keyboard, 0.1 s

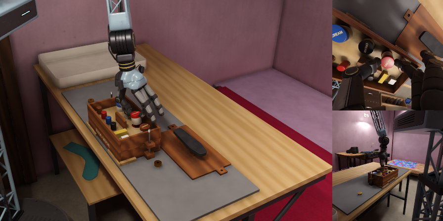R -105 756 1273, 14 99 -7, 87 -16 -47, 32, tips 0 -29 175, 30 95 176, 0 26 178, -30 96 176. Camera 891, 1 51 86, 100 -2 0

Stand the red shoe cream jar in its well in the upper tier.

> f3 x14
